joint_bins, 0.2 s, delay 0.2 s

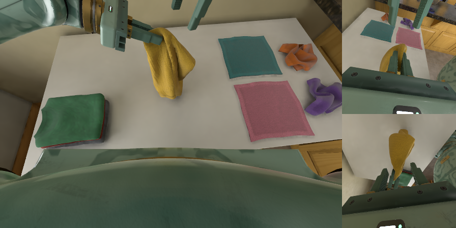R joints 116 26 -84 99 -99 103 100, 452 -31 1110, -3 28 -96, -84 -53 -13, 56. L joints 86 54 -76 122 122 -42 -18, 444 37 1059, 10 -90 -43, -99 -11 1, 8. Torso joints 281. Base. Head 0 69. Camera 145 0 1290, 36 0 -93, 0 -100 0

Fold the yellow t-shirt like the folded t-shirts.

121 141 134 132 133 124 138 131 128 128 128 128 128 128 128 14 128 128 128 128 128 128
